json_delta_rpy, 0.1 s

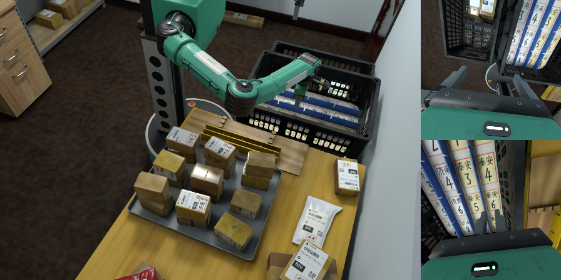R 595 -109 858, 0 0 -100, 0 -100 0, 19. L 465 285 1045, 0 0 -100, -1 -100 0, 110. Base. Camera 641 -1207 1916, -24 57 -79, 92 38 0

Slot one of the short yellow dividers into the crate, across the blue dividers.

{"right": {"position": {"x": -16.7, "y": -17.7, "z": 3.7}}}
